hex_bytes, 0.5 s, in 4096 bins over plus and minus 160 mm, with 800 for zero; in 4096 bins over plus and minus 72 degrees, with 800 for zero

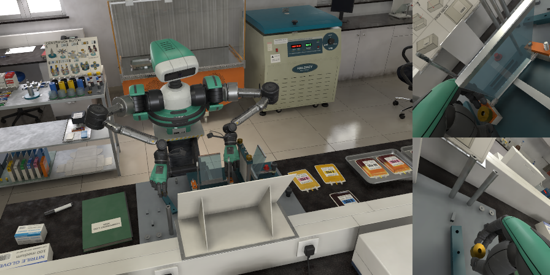R -241 1089 1293, 0 100 -1, -12 -1 -99, 21, tips 15 28 124, 24 64 126, 6 64 125, -9 40 58, -21 40 53. L 69 1099 1446, 5 100 -2, 5 1 100, 34, tips 15 -22 125, 24 -71 125, 7 -71 126, -10 -40 66, -21 -39 59. Base. Camera 1187, -2 52 85, 100 4 0

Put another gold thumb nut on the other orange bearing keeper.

C6E34D6908027FF407F068008008008008008008008008007F48007F67FC80B7F4800800800800800800A67800800800800800800800800800800800800800800800800800800
